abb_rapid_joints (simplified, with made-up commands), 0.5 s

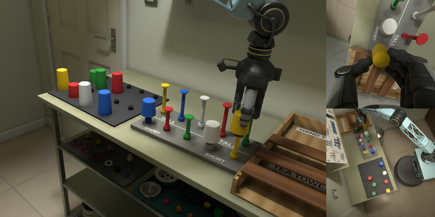R joints 46 58 2 57 1 64 -72, 689 -625 182, 4 2 -100, 90 43 5, 41, tips 0 -32 176, 30 27 177, 0 32 178, -30 25 177. Torso joints 610. Camera -3 -940 540, 65 61 -44, 70 -71 6
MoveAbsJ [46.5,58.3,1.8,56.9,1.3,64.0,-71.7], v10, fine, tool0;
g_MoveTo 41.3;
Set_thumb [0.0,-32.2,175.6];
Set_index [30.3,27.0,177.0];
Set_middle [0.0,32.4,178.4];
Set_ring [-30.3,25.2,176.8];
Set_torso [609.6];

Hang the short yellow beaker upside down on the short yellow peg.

MoveAbsJ [47.1,59.0,2.3,58.4,1.8,60.7,-72.3], v20, fine, tool0;
g_MoveTo 26.3;
Set_thumb [0.0,-22.8,173.4];
Set_index [30.3,23.5,176.3];
Set_middle [0.0,21.5,176.0];
Set_ring [-30.3,24.6,176.8];
